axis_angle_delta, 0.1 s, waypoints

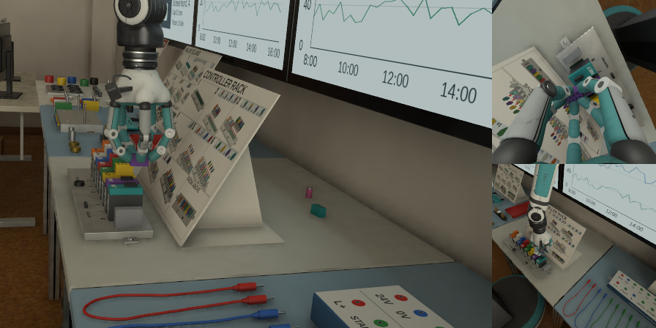R 284 -166 913, 4 -3 -100, -4 100 -4, 12, tips 0 -14 145, 21 -7 145, 8 11 145, -8 11 145, -20 -7 146. Base. Camera 124 -1185 1160, 32 92 -24, 95 -31 9

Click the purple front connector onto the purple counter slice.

position: -1.6 3.3 -1.9; rotation: -0.26 -0.53 0.81 0.8; gripper: 0.0; thumb: 0.0 2.0 -1.3; index: -2.7 0.7 -1.8; middle: -1.0 -2.2 -1.6; ring: 1.0 -2.2 -1.6; little: 2.8 0.6 -1.8
base: 0.0 0.0 0.0
